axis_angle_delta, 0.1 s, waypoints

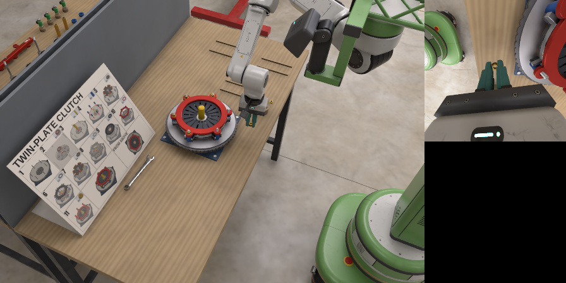R 633 96 86, 0 0 -100, 99 17 0, 12. Base. Camera 345 1072 1250, 26 -56 -79, -91 -42 0

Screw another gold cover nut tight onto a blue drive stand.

position: 2.8 -0.2 1.6; rotation: 0.00 0.00 1.00 34.5; gripper: 0.0
base: 0.0 0.0 0.0
